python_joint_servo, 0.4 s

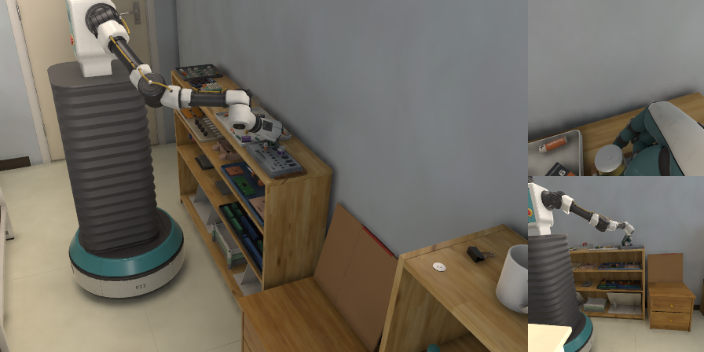R joints 22 54 57 93 -50 4, 520 -572 941, 37 62 -69, 86 -51 0, 16, tips 15 25 124, 15 66 125, 7 45 63, -10 42 56, -22 42 51. Torso joints 405. Base. Camera -223 -2069 1723, 37 78 -50, 91 -42 3
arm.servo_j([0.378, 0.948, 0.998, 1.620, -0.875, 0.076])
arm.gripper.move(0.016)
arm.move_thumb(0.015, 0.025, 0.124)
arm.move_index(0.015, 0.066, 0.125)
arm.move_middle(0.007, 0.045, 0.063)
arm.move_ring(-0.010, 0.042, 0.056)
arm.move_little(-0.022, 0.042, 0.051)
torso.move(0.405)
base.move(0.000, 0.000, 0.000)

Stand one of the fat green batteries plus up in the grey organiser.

arm.servo_j([0.374, 0.930, 1.023, 1.508, -0.872, 0.115])
arm.gripper.move(0.001)
arm.move_thumb(0.017, 0.044, 0.119)
arm.move_index(0.018, 0.048, 0.119)
arm.move_ring(-0.010, 0.043, 0.056)
arm.move_little(-0.021, 0.042, 0.051)
